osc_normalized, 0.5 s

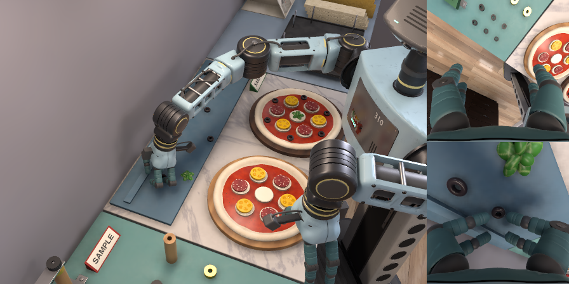R 655 -89 14, 26 5 -97, -19 98 0, 21, tips 19 -19 109, 19 19 109, -19 19 109, -19 -19 109. L 417 318 266, 0 0 -100, 0 -100 0, 112, tips 19 66 131, 19 -66 131, -19 -66 131, -19 66 131. Base. Camera 676 659 964, -16 -66 -73, -98 22 2

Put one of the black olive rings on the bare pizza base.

[0.000, 0.000, 0.000, 0.000, 0.000, 0.000, 0.87, 0.000, 0.029, 0.000, 0.000, -0.027, 0.000, 0.000, -0.027, 0.000, 0.000, 0.027, 0.000, 0.000, 0.000, 0.000, 0.000, 0.000, 0.000, -1.00, 0.000, 0.000, 0.000, 0.000, 0.000, 0.000, 0.000, 0.000, 0.000, 0.000, 0.000, 0.000, 0.000, 0.000, 0.000]
